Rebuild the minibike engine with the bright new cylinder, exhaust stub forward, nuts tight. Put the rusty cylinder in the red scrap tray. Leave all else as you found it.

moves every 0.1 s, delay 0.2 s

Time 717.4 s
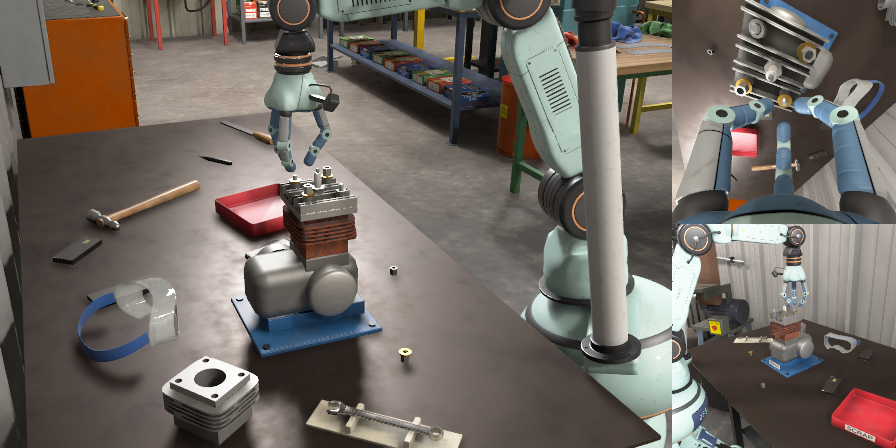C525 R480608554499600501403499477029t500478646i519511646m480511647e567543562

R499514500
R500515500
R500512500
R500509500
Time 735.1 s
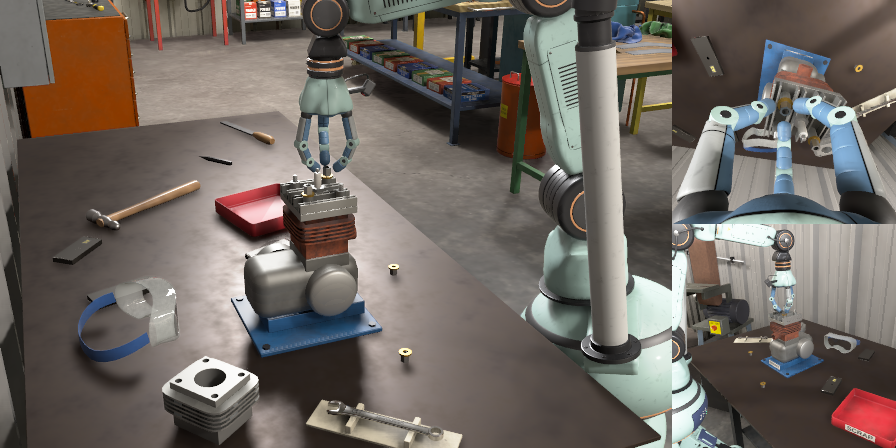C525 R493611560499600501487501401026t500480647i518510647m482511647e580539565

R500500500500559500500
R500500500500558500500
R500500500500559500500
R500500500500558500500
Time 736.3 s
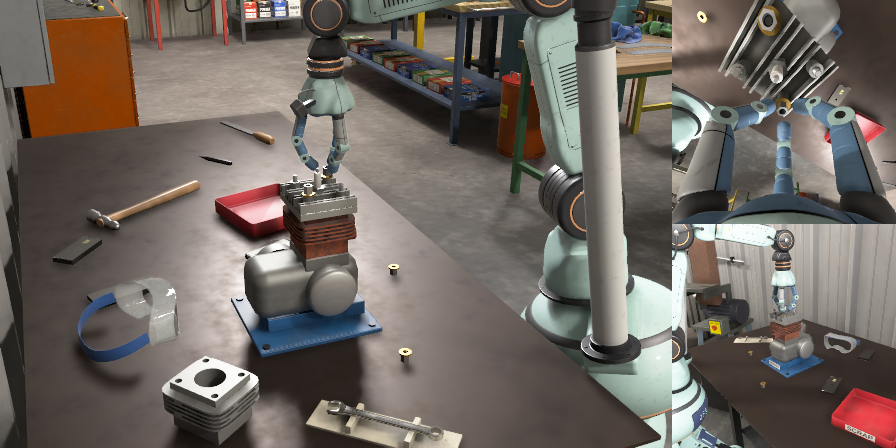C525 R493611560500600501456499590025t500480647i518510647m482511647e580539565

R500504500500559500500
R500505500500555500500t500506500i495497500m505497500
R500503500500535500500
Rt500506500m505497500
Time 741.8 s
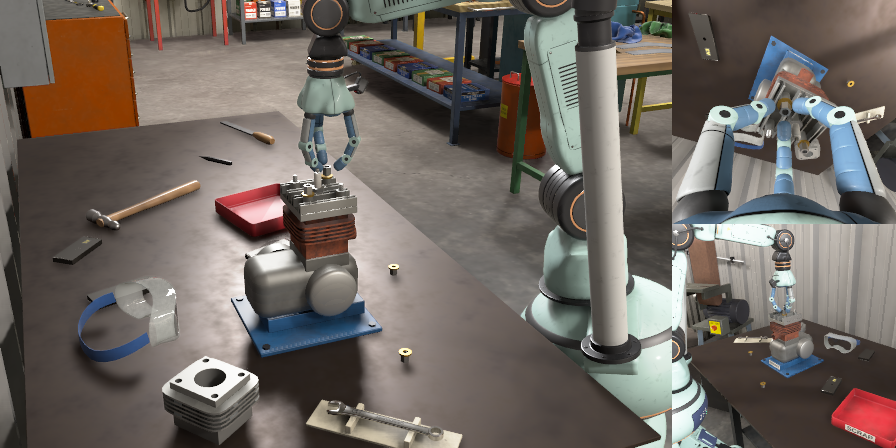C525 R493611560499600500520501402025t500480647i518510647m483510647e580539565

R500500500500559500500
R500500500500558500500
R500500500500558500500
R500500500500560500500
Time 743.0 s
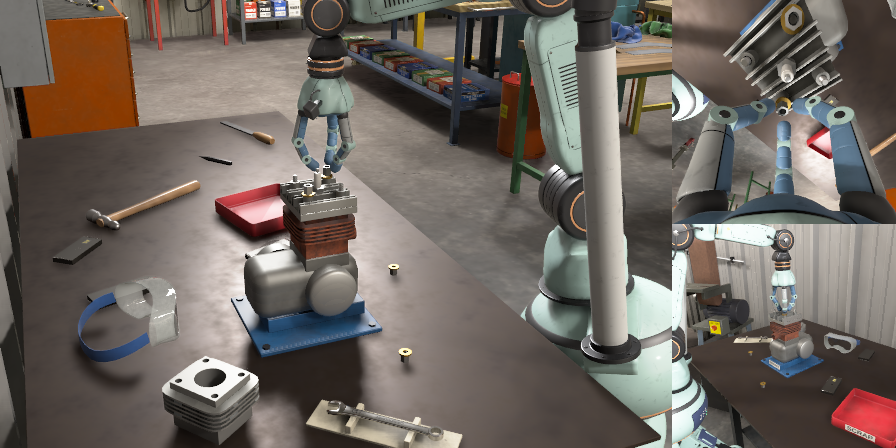C525 R493611560499600501437499577025t500480647i518510647m483510647e580539565

R500502500500558500500
R500504500500559500500
R500505500500555500500t500505500i495497500m504497500
R500503500500534500500
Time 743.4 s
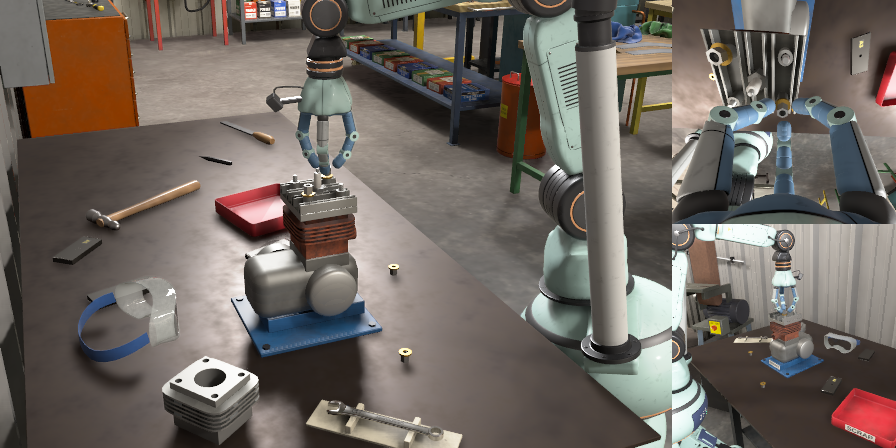C525 R493612559500600501531500595025t500480647i518510647m483510647e580539565

R500501500500511500500t500505500i495497500m505497500
Rt500505500i496498500m505497500
Rt500505498i493496496m507496497
Rt500511494i484491490m515491491
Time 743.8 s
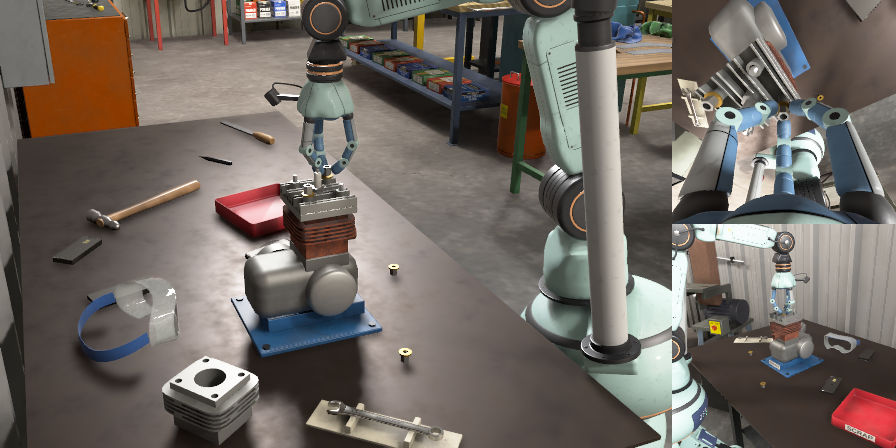C525 R493613560500600500567500575016t500484647i513507647m486508647e579539565

R500500500t500511494m516491490
Ri488493493m514492491
Rt500511494i485492491m516491489
Rt500512494m517490489
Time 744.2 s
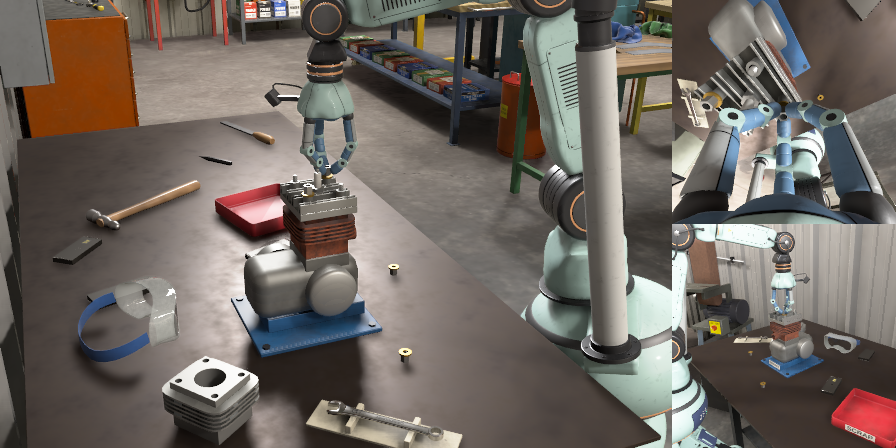C525 R493613559500600500566500575008t500488646i509505645m489506646e579539565

Ri484492490
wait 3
R500498500
hold
hold
R500498500500476500500
R499498500500451500500
R500498500500442500500t500513493i484491490m518490488
R500498500500441501500t500514492i483489488m520489486
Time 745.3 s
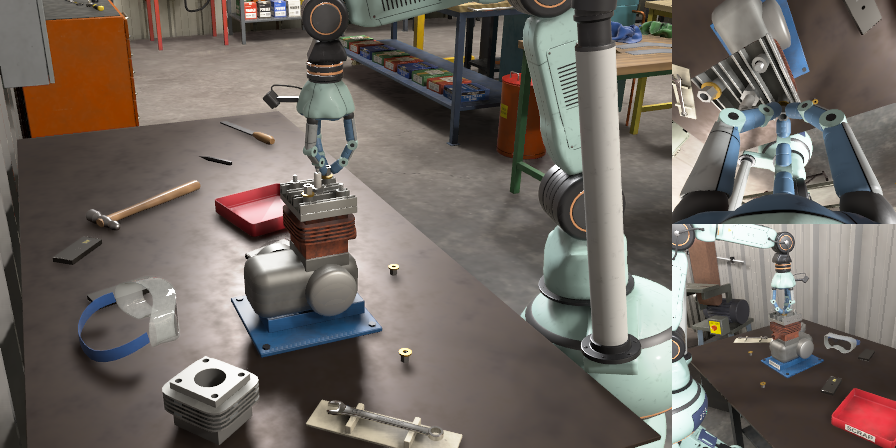C525 R493613559500600501547500588008t500488646i509505645m488506646e579539565

R500499500500442500500t500516490i481488486m523488484
R500499501500441500500t500517489m524488483
R500498501500441500500t500517490m523488484
R500498501500441500500t500518489i480488485m524488483
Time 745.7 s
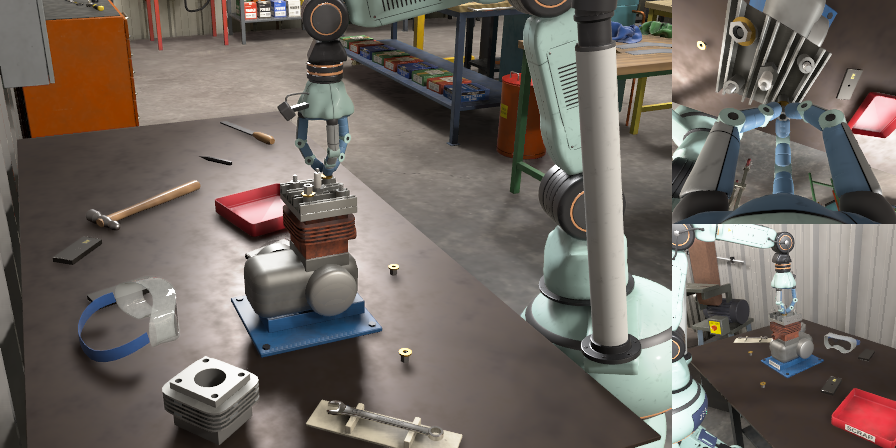C525 R493613559500600501451499587007t500488645i508505645m488505646e580539565

R500498501500442500500
R500498502500442500500
R500498502500442500500i479488484
R499498502500440500500
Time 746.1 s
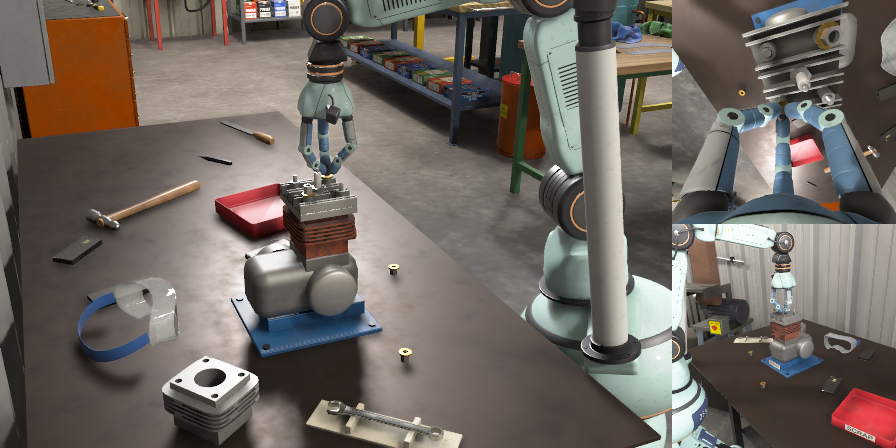C525 R493613559499600501404499528007t500488645i509504645m489505646e580539565

R499498502500441500500
R499498502500441500500
R499498502500441500500
R499498502500442501500
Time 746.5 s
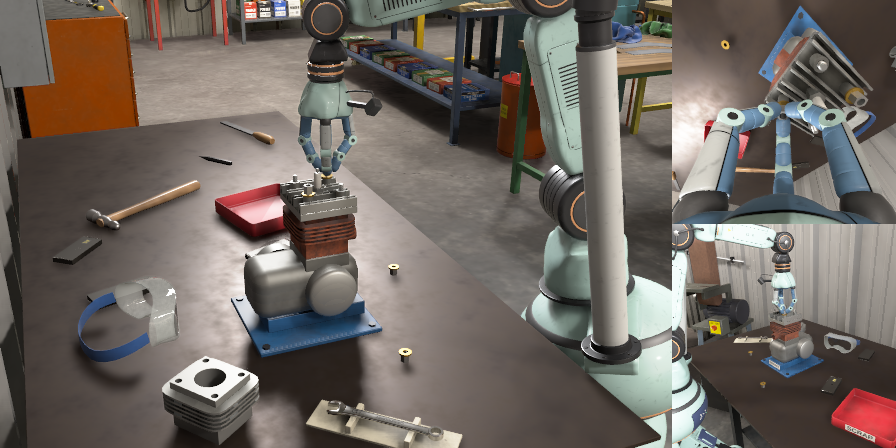C525 R494613559500600500425500434007t500488645i509504645m489505645e580539565

R498498502500442501500
R498498502501441500500
R498498501501440500500
R498498501500441500500
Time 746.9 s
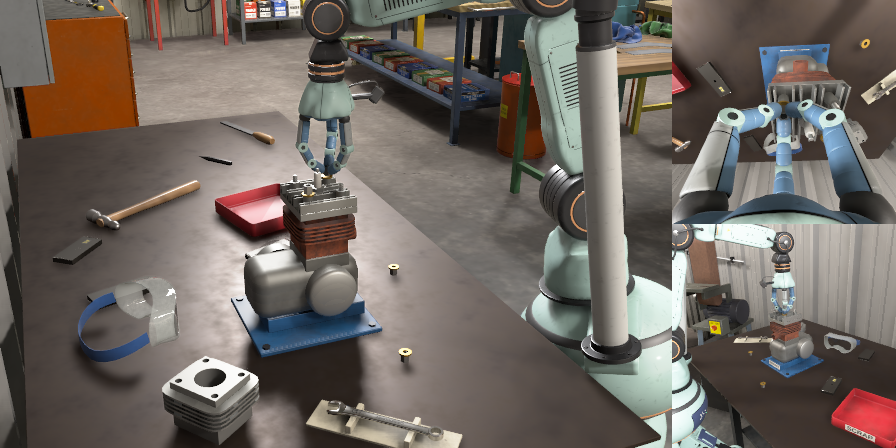C525 R494613559500600500492500400007t500489645i510505645m490506645e580539565

R498498501500442500500
R498499501500441501500
R498499500500441501500
R498498500500444500500t500513493i483489488m517489488
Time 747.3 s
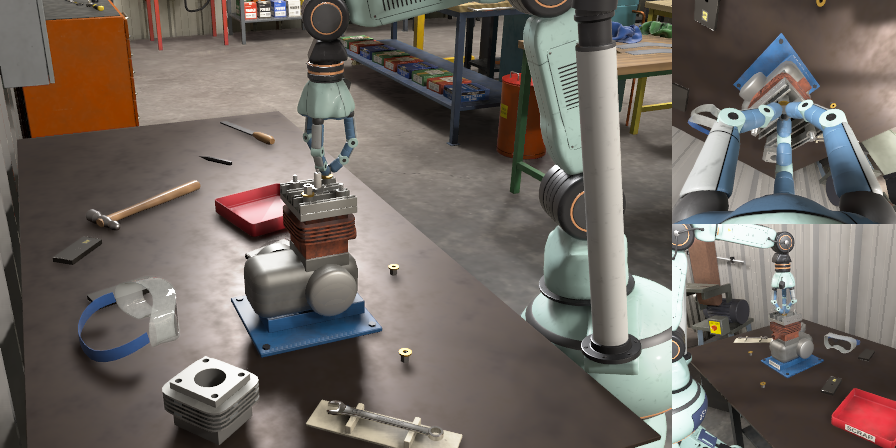C525 R494613559500600501579501439007t500489645i510505645m490506646e580539565

R498498500500466500500t500504498i494496497m506496497
R499499500500488500500t500499500i501500500m500501500
R499499500t500497500i503501500m498501500
Rt500495500i504502500m497502500
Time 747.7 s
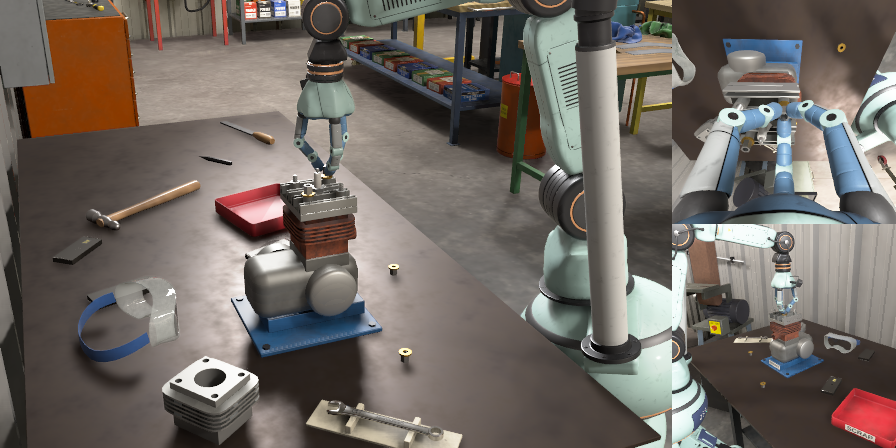C525 R494612560500600501599500488009t500488645i510506646m488507646e580539565

Rt500493501i506503500m495502500
Ri506503500m495502500
Ri504502501
hold
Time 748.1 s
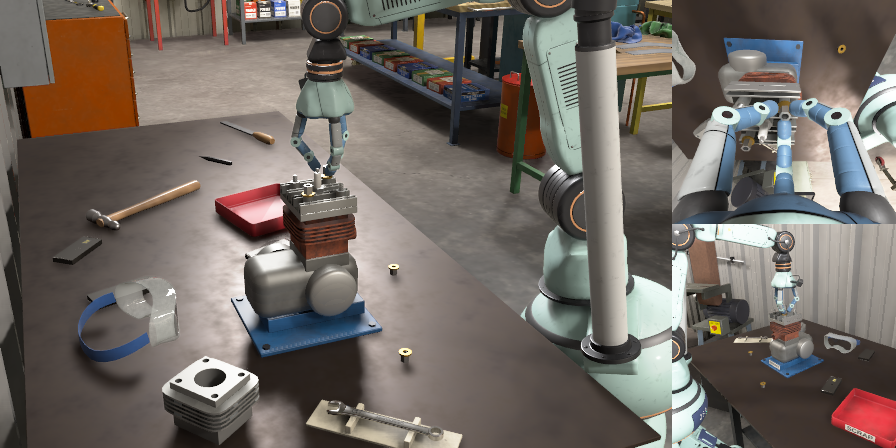C525 R493612560500600501599500488019t500482646i515508646m485509646e579539565

hold
Rt500499500
hold
hold
R500501500
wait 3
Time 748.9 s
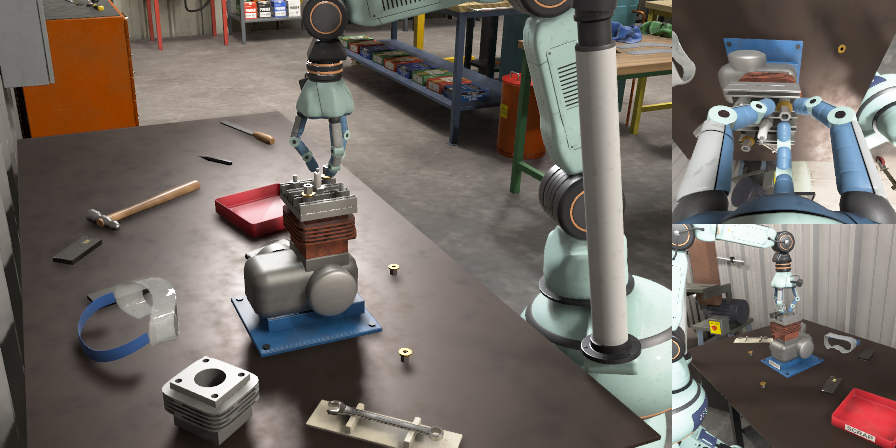C525 R493612560500600501599500488025t500480646i518510647m482510646e579539565

R501497500500523500500
R500495500500547500500
R500496500500557501500
R500497500500557500500
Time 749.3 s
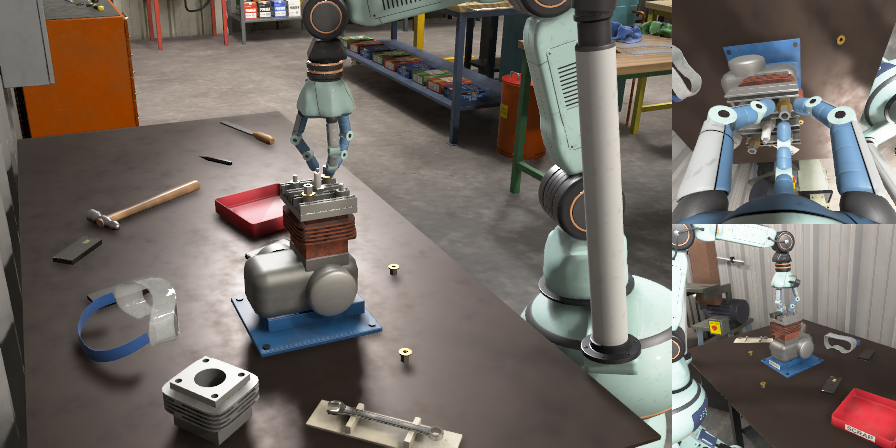C525 R493611560500600501590501456025t500480646i518510647m482510646e580539565

R500498500500556500500
R499500500500557500500
R500500500500557500500
R500500500500556500500
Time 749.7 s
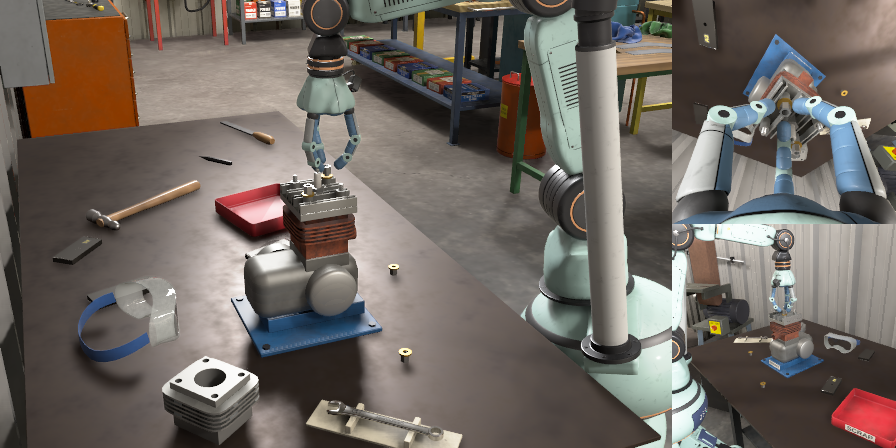C525 R493611560499600501524501403025t500480646i518510647m482510646e580539565

R500500500500556500500
R500500500500557500500
R500500500500556500500
R500500500500556500500
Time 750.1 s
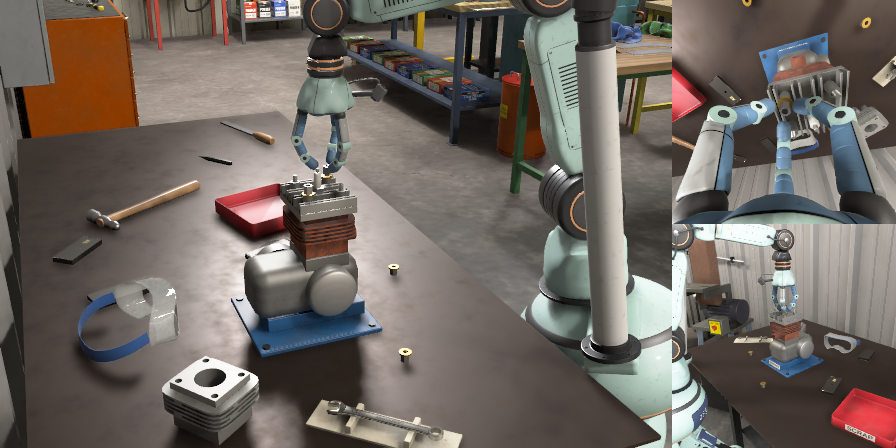C525 R493611560499600501452500412025t500480646i518510647m482510646e580539565

R500500500500558500500
R500500500500556500500
R500500500500557501500
R500500500500557501500
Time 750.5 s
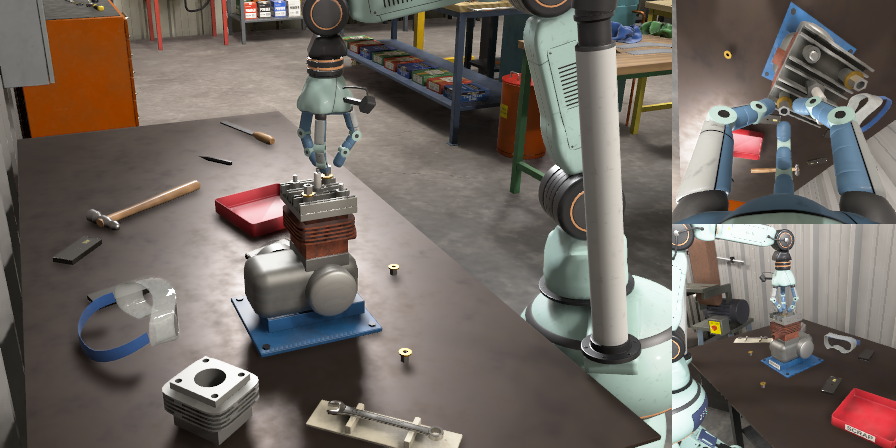C525 R493611560500600501401500489025t500480646i518510647m482510646e580539565

R500501500500557500500
R500502500499556500500
R500504500500557500500
R500504500500553500500t500504501i495497500m504498501
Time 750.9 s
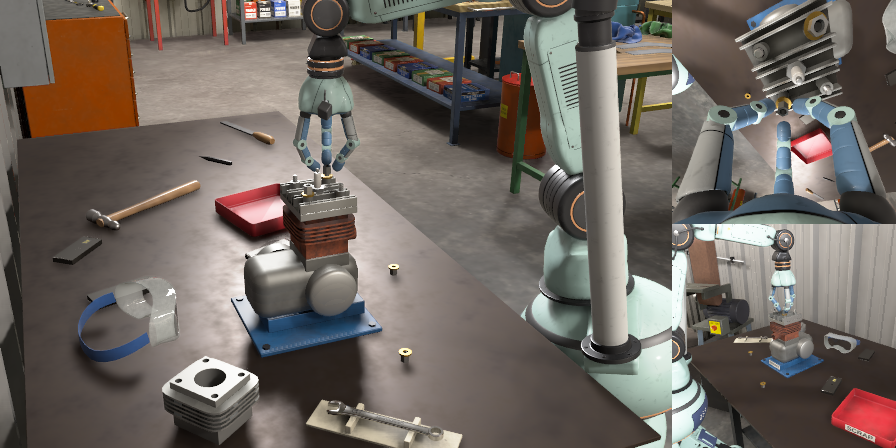C525 R493611560500600501419499559025t500480646i518510647m482510646e580539565

R500503500500533500500
Rt500504500m504498500
R500501500500502500500t500506500i496498500m506497500
Rt500504499i495497498m505497498
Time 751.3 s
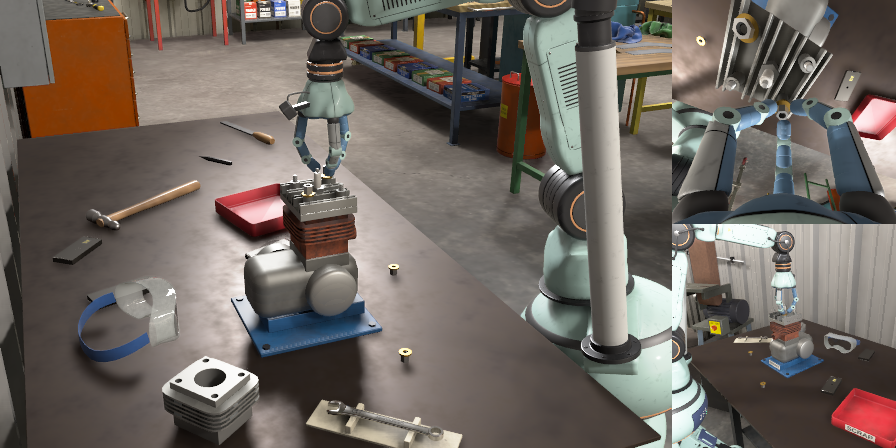C525 R493612560500600501469499595017t500483647i513508647m485509647e580539565

R500500500t500510495i488493493m513493493
Rt500515491i481489487m519489487
Rt500512493i486492490m515491490
Rt500512494i486492491
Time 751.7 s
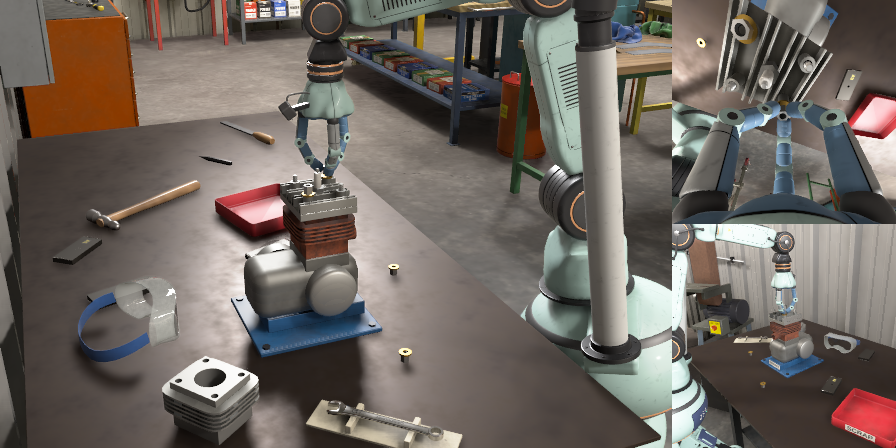C525 R493613559500600501469499595009t500487646i510505645m489506646e579539565

Ri485492491m515491490
hold
Rt500513493
hold
hold
R500498500
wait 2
R500498501500476500500t500516491i482490487m519488487
R500498501500452500500t500518489i479488484m521487484
R500498500500443500500t500519489m522487484
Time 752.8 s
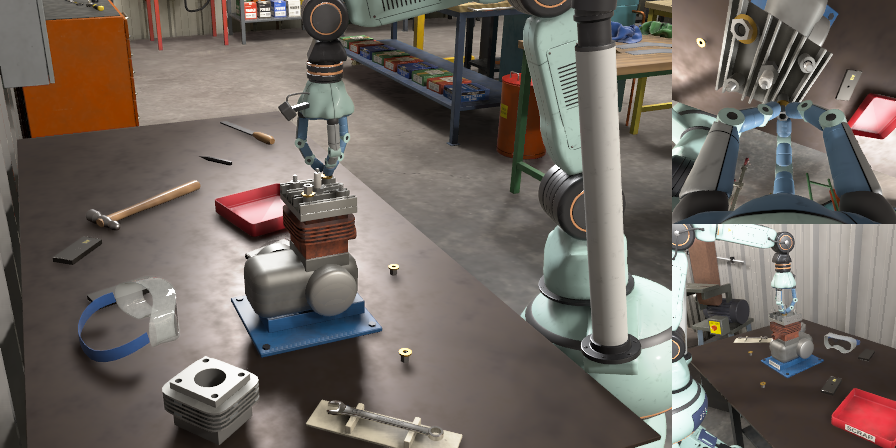C525 R493613559500600501469499595008t500487646i509505645m490506645e580539565

R500499500500444500500
R500500501500444500500m523487483
R500501501500444500500
R500500501500442500500
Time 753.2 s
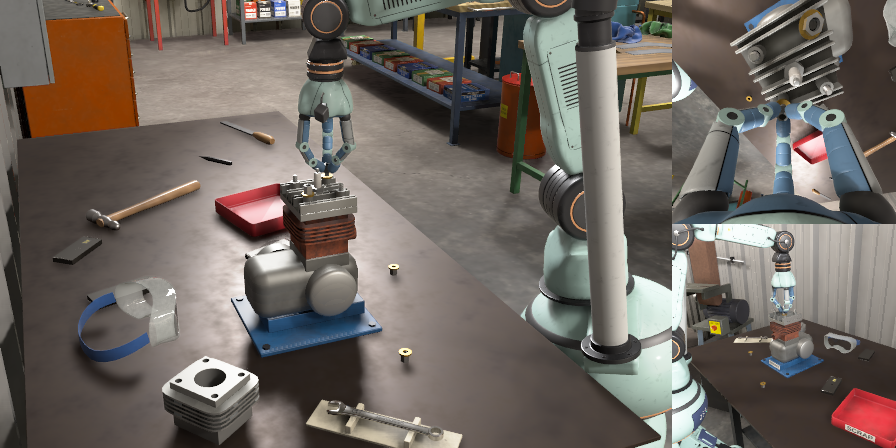C525 R493612559499600501411499546007t500487645i508505645m489505645e580539565

R500500501500443500500
R500500501500443500500
R500500501501444500500
R499500501501443500500
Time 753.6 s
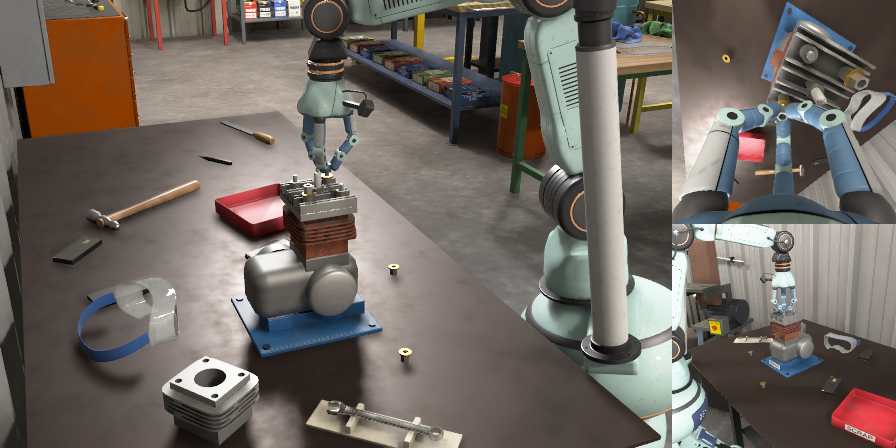C525 R493612559499600500407499463007t500487645i508505644m490505645e580539565

R499500501500443500500
R499501501500444500500i480486485
R500501501500444500500
R500501500500444500500
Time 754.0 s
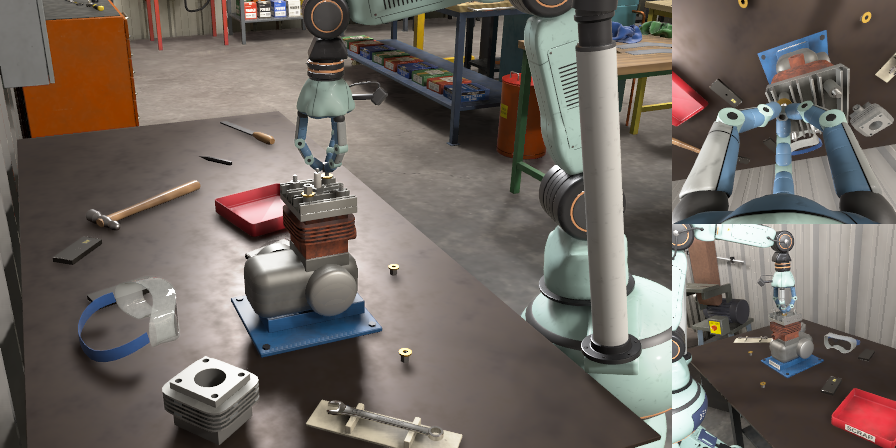C525 R493612559499600500467500406007t500487645i508505644m489505645e580539565

R500501500501443500500
R500501500501443500500
R501501500500444500500
R501501500500444500500
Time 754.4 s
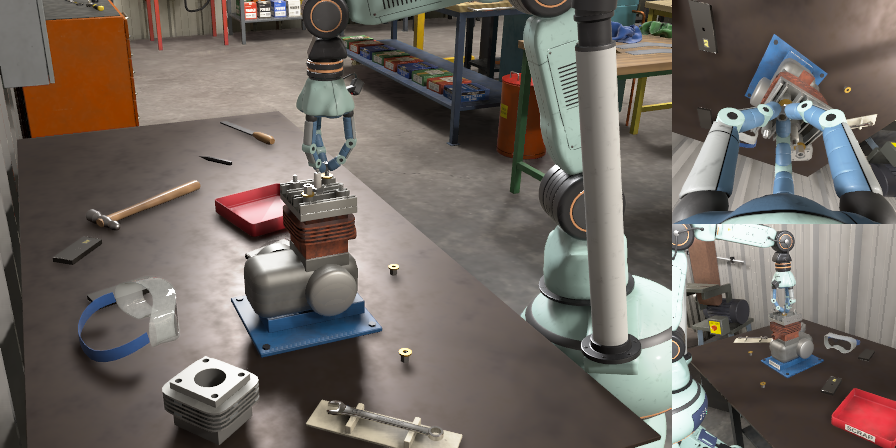C525 R493612560499600501550501413007t500487645i508505644m489505645e580539565

R500500500500447500500
R500499500500466500500
R500498500500488500500
R500498500500498500500t500516491i484488488m520490486
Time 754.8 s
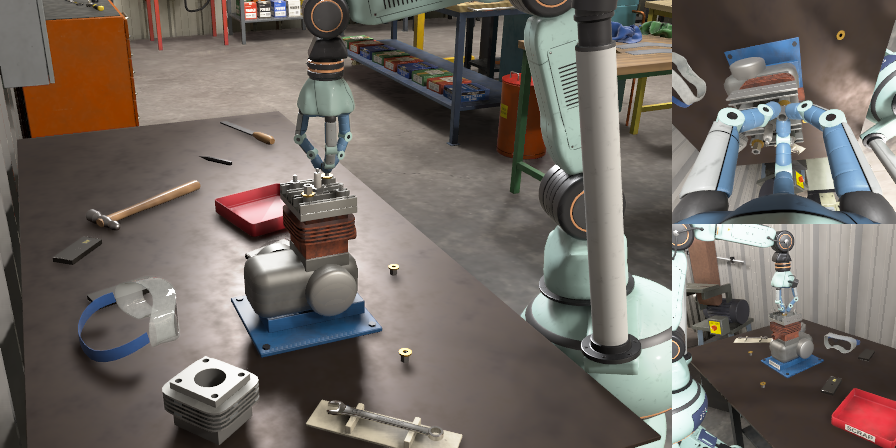C525 R493612560499600501597501477007t500487645i508505644m489505645e580539565

Rt500513493i488490491m516492490
hold
hold
hold
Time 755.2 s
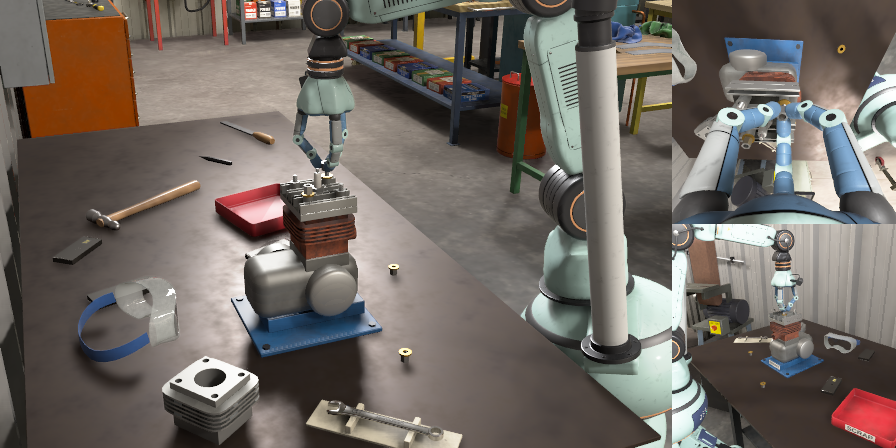C525 R493611560499600500599501488007t500487645i509505645m490506645e580539565

hold
R500500499
R500501499
hold
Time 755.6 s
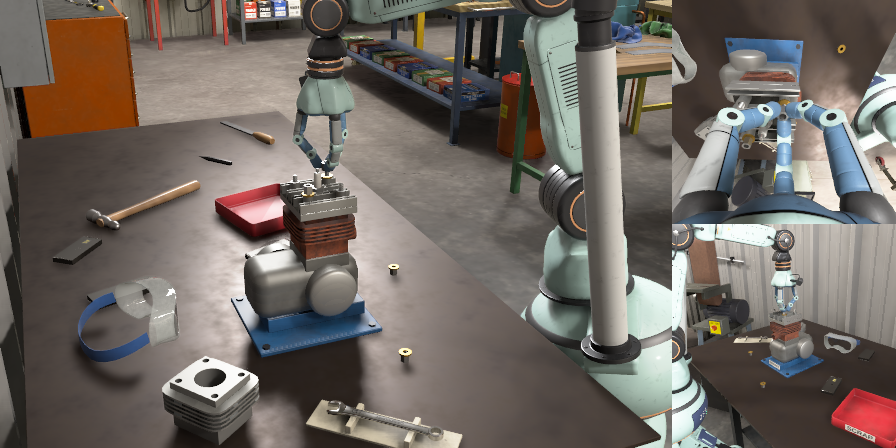C525 R493611560499600500599501488007t500487645i509505645m490506645e580539565

hold
hold
R500496500
R500493500
R500492500
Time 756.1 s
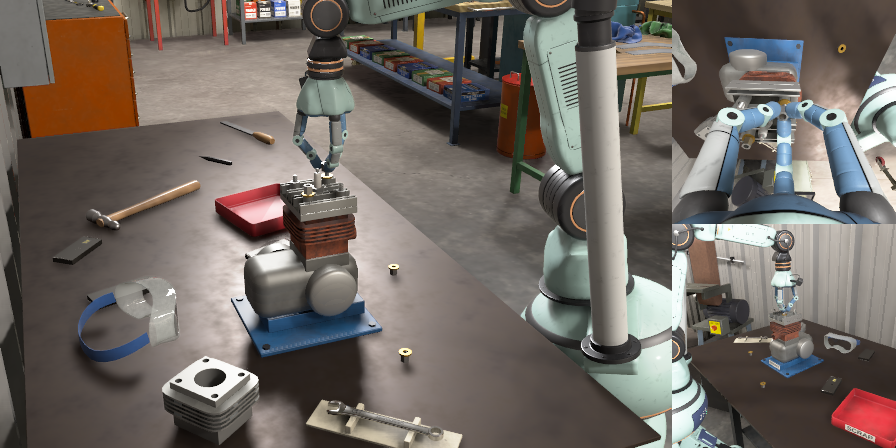C525 R493611559499600500599501488007t500487645i509505645m490506645e580539565

R500492500
hold
Ri486491491m515490490
R500500500
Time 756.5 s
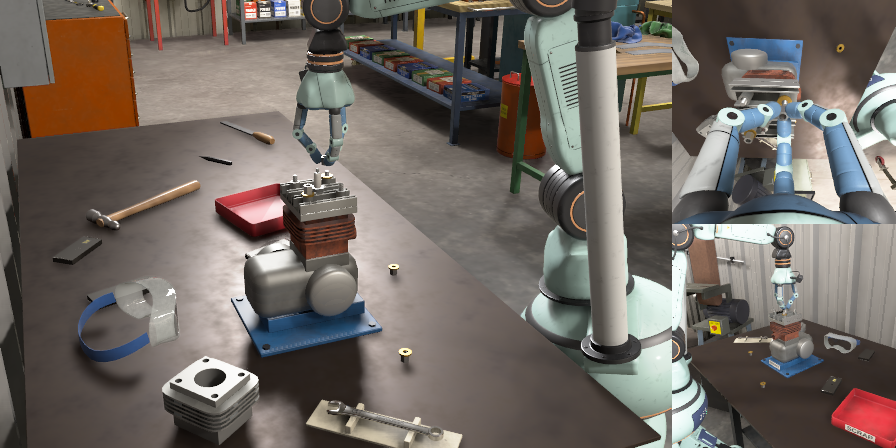C525 R493608559499600500599501488007t500487645i509505645m490506645e580539565

hold
hold
R500493500500503500500
R502487498500507500500
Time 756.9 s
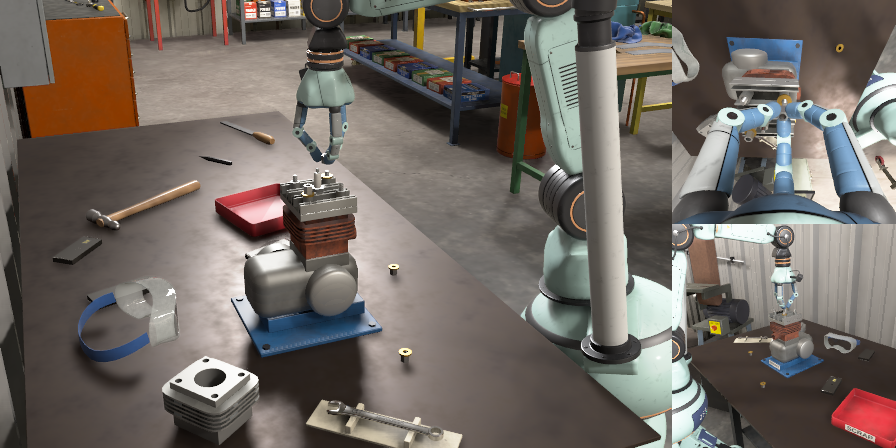C525 R493608559499600500599501488007t500487645i509505645m490506645e580539565

R512489489500514500500
R524495478500521500500
R533500468500527500500
R538503463500531499500t500515491i484489489m517489488
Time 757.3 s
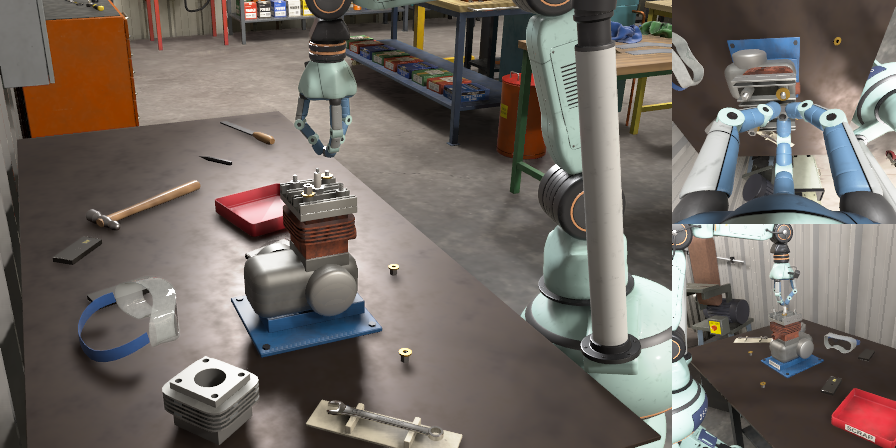C525 R497604556499600501596501473007t500487645i509505645m490506645e585538565

R540506462500532499500t500517490i482488487m520488486
R539509463500533500500t500519489i480487485m522487484
R536519465499536500500
R531530470499536499500
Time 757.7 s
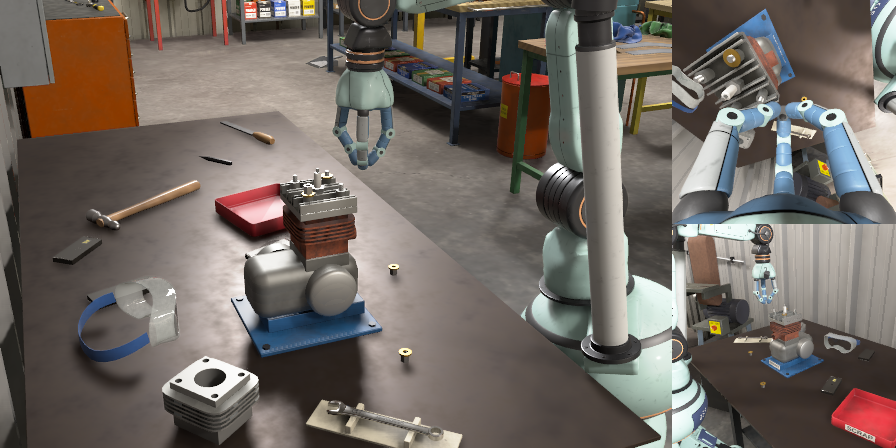C525 R513606540499600502574502433007t500487645i509505645m490506645e597536568

R523542477499536499500
R514550485499534500500
R511554489499534500500
R510553491499533500500
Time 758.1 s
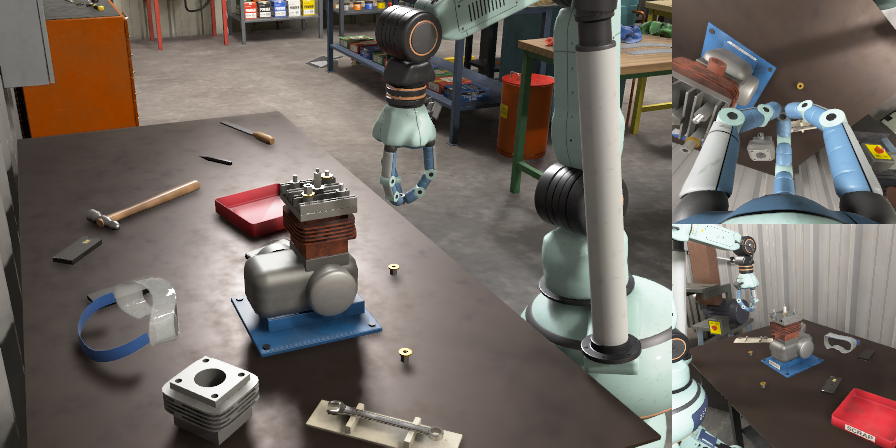C525 R524617529499600501536502407007t500488645i509505645m490506645e598536570

R510554491500533500500
R509553491500532500500
R509553491499532500500
R509553492499532500500
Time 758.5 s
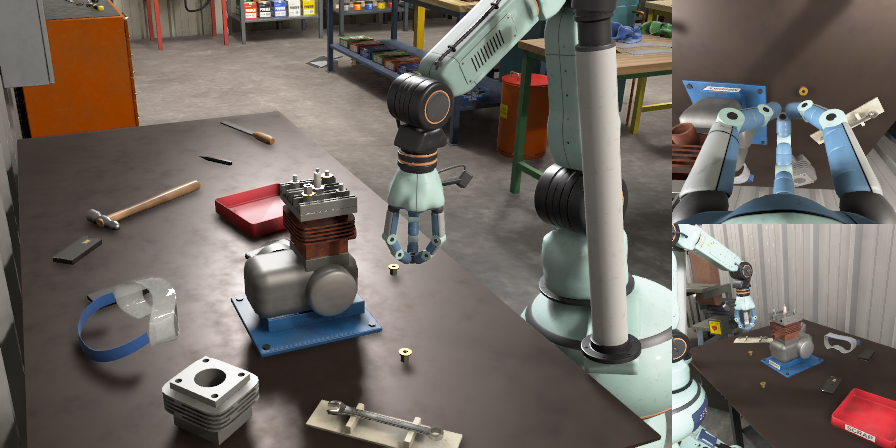C525 R529644524499600501480501402007t500488645i509505645m490506645e589537565

R507548493500528501500
R505540495500524501500
R503529498500518500500
R501518500499511500500
